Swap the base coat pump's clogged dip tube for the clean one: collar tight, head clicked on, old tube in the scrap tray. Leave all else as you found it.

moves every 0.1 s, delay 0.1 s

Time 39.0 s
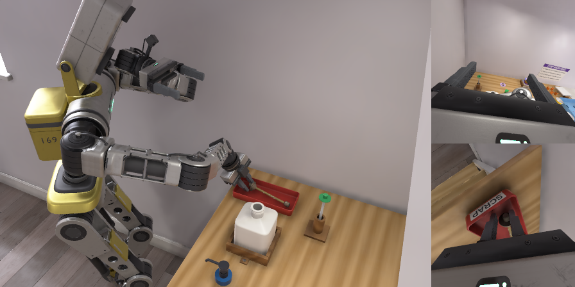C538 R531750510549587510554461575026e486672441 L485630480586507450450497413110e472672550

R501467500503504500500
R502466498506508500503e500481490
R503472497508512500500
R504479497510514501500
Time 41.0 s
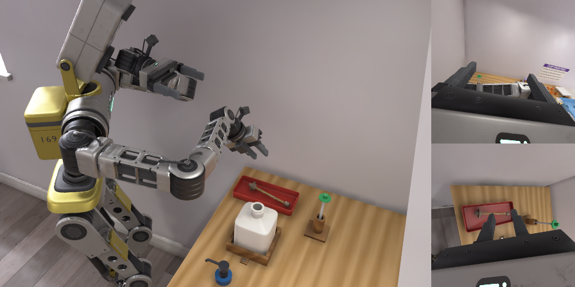C538 R539707503561577517577447464035e483664425 L485630480586507450450497413110e472672551

R517493483511515500500
R519496480511515500500
R522499478511514500500e496502490
R523500476510514500500
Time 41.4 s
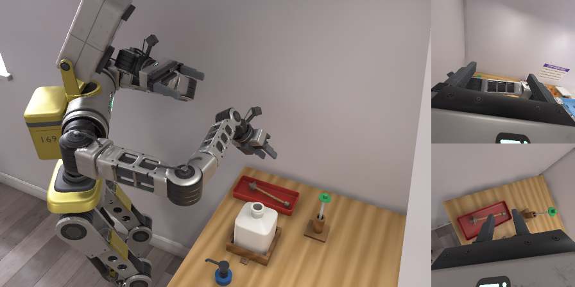C538 R547705495564575515566456439038e481665420 L485630480586507450450497413110e472672551

R524500475510514500500
R524500475511514500500
R523501475511515500500
R523501475511515500500
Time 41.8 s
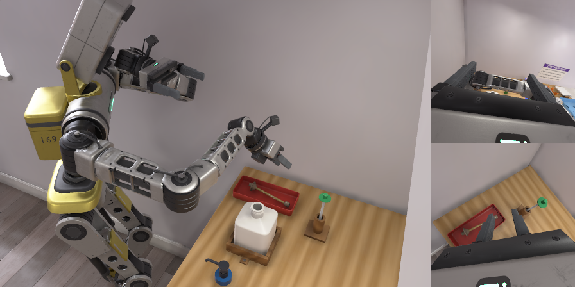C538 R556705486567573513553466422038e480667418 L485630480586507450450497413110e472672550

R523500475511514500500
R523501475510514500500
R524500475510515500500
R524500476511514500503
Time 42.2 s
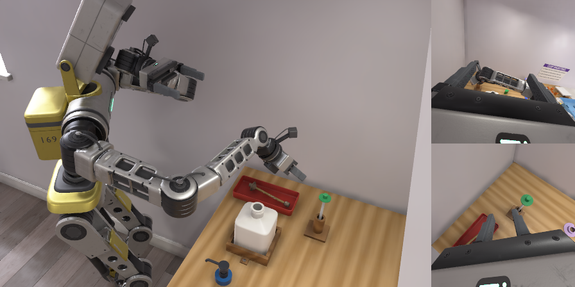C538 R567705474569572510534480408038e479669416 L485630480586507450450497413110e472672550

R523501476510514500500
R521501477509513500500
R516500483507510500500
R511500488505507500500
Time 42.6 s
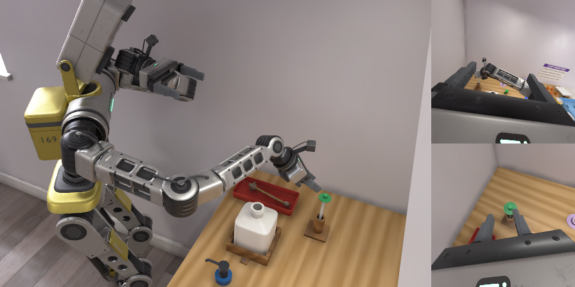C538 R578706463570571506512497401041e480670419 L485630480586507450450497413110e472672550

R505500494
hold
hold
R507508501500500500495
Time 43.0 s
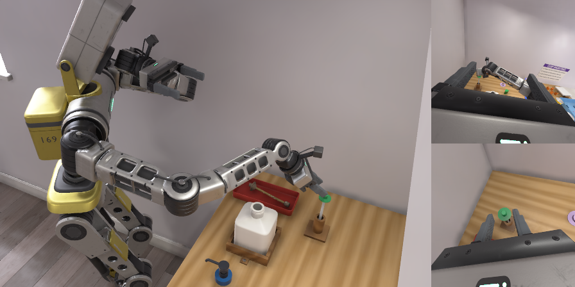C538 R580706461570571505508500400041e480670419 L485630480586507450450497413110e472672550

R514516502500500500491
R514517502
R511513501500500499500
R507508500
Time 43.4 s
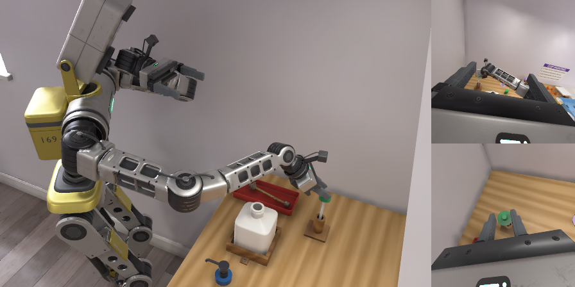C538 R585711461570571505508500400032e482673425 L485630480586507450450497413110e472672550

R503504500500500500477
hold
R500499500
hold
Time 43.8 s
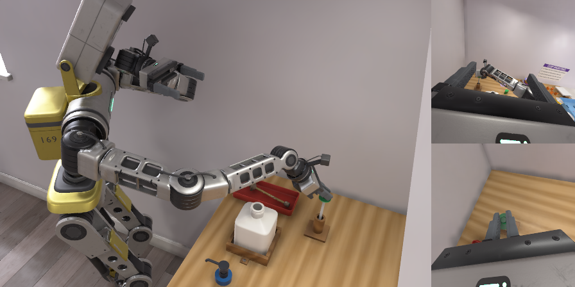C538 R586713461570571505508500400013e483673427 L485630480586507450450497413110e472672550

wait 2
R500489500
R500477500
R500467500
R499463500
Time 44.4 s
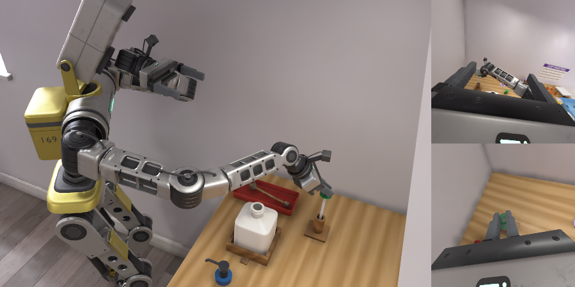C538 R586708461571571505508500400013e483671426 L485630480586507450450497413110e472672550

R498459500
R496457499
R494454499
R491452499
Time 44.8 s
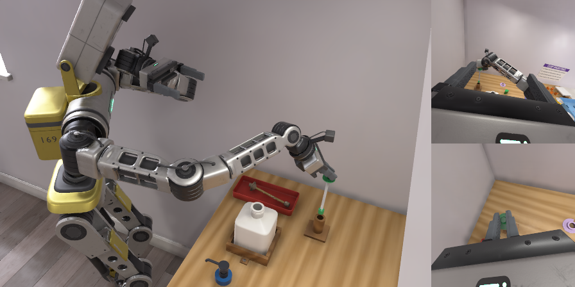C538 R585690461570571505507500400013e483663425 L485630480586507450450497413110e472672550

R484454497
R476460495
R466473492500501500500
R458485491500502500500e482495465
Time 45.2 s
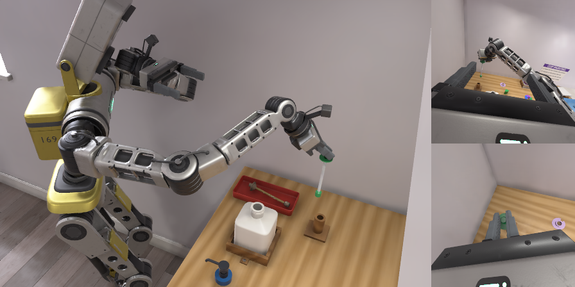C538 R576669460571570505507500400013e480654417 L485630480586507450450497413110e472672551

R453496490500502500500
R451503490500502501500
R451506490
R452505490500502501500
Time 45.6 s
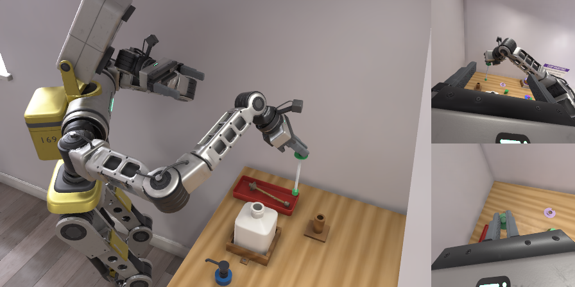C538 R558667455571570503505500400013e473655405 L485630480586507450450497413110e472672550

R454505491
R458506492500502501500
R470508494
R484509497
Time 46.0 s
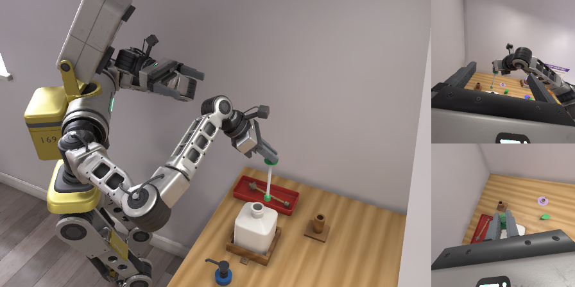C538 R538669451571570501502500400013e463656394 L485630480586507450450497413110e472672550

R494507499
hold
hold
hold
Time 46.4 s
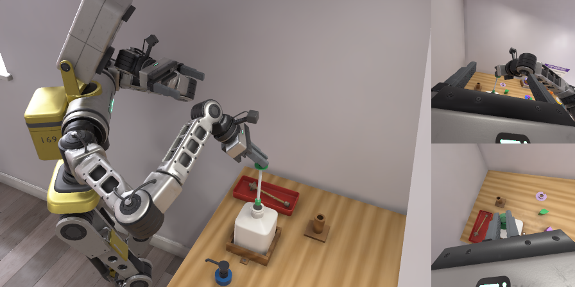C538 R534671450571571501502500400013e461657391 L485630480586507450450497413110e472672550

R500509500
R500519500501500499500
R500525500
R500529500
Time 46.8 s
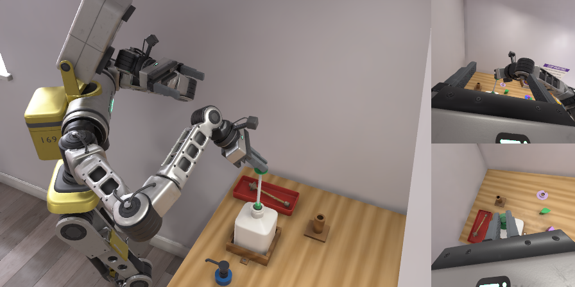C538 R534676450571570501502500400013e460659391 L485630480586507450450497413110e472672550

R500537500e495509497
R500544500e494510496
R500546500
R500545500
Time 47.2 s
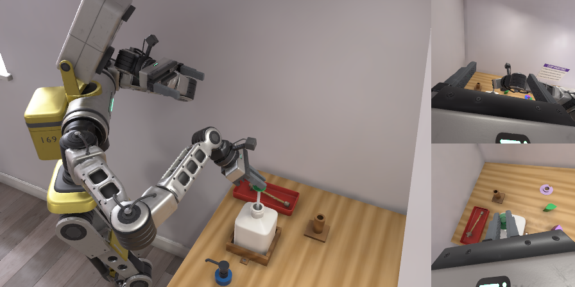C538 R534696450571570502502500400013e457665388 L485630480586507450450497413110e472672550

R500536500
R500527500
R499519500
R499513500
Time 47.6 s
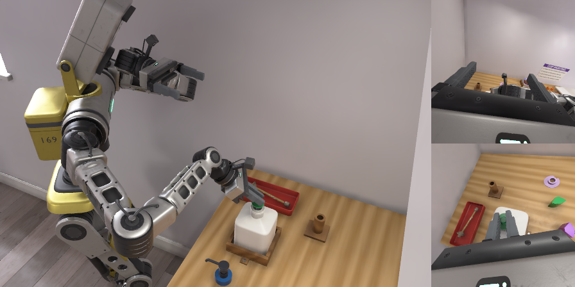C538 R534709450571570502502501400013e456670388 L485630480586507450450497413110e472672550

R500507500
R500503500500500500523
R500500500
hold
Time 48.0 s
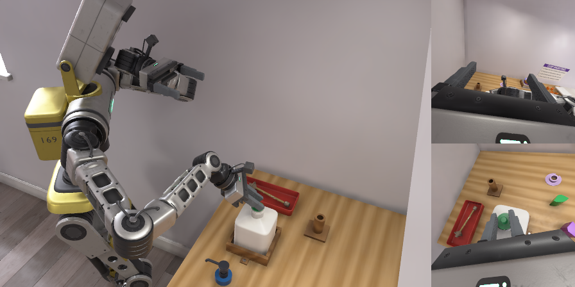C538 R534711450571570502502501400036e456670388 L485630480586507450450497413110e472672550

hold
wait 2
R497488499
R493478496500500501504
R482483483500501503500
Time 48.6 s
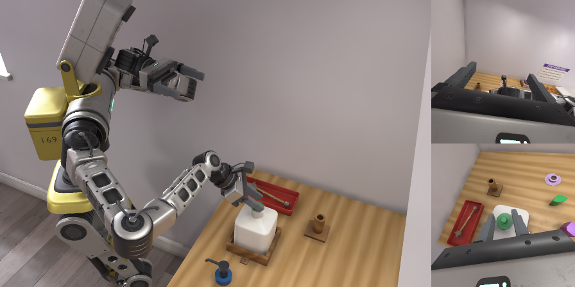C538 R533707450571570502502501400037e455669387 L485630480586507450450497413110e472672550

R471494469500502506504
R466501461500503507500
R465504459500503507504
R465507459500503507500
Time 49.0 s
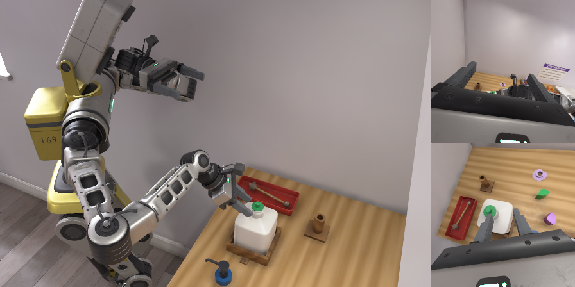C538 R521705436565576499498501400048e438664378 L485630480586507450450497413110e472672550

R466511461500503507505
R472523467500503507500
R479536475500502506500
R489544486500502505500
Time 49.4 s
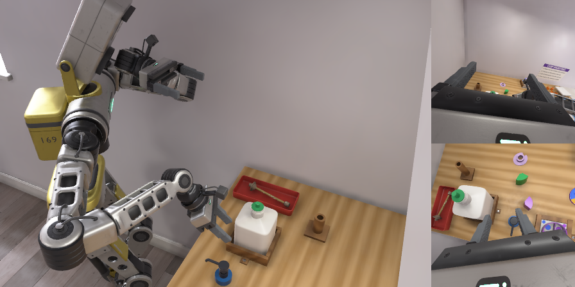C538 R508711421558581497494500400053e424660374 L484630480586507450450497413110e472672550

R496546495500502504503
R499537500
R499524501500500501500
R499512500
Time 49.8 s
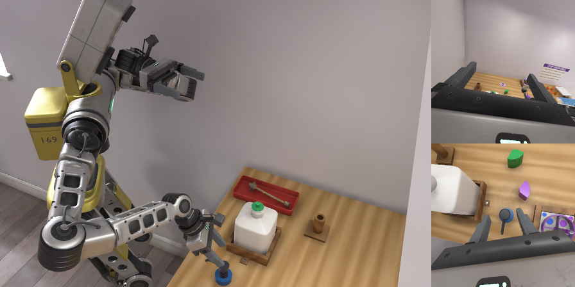C538 R505730418553585496492500400056e425662375 L485630480586507450450497413110e472672550

R500504500
hold
hold
hold
hold
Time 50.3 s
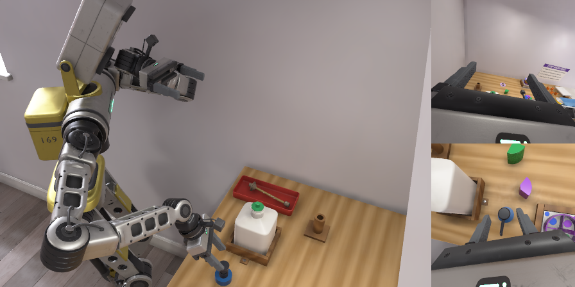C538 R505732418553585496492500400056e425662375 L485630480586507450450497413110e472672550

R502507500500500500497
R505515500
R507521499500500500497
R506522500500500500495
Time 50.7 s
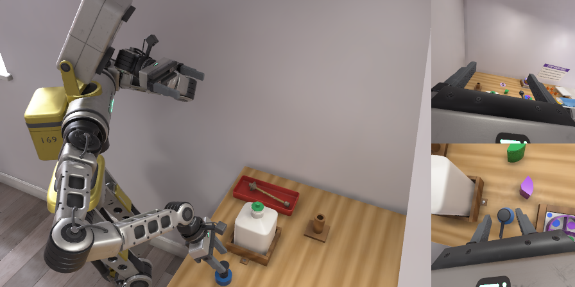C538 R507736418553585496492500400050e427663375 L485630480586507450450497413110e472672550

R504518500
R504512500
R503506500
R501503500500500500475
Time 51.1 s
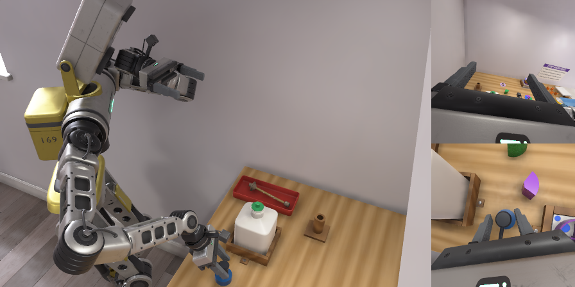C538 R509743418553585496492500400048e431666376 L485630480586507450450497413110e472672550

hold
R500500499
hold
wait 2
R500489500
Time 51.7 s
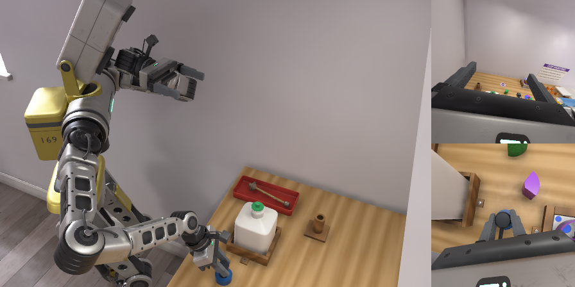C538 R509744417553585496492500400029e431666376 L485630480586507450450497413110e472672550

R500476500
R500464500
R500457500
R500452501
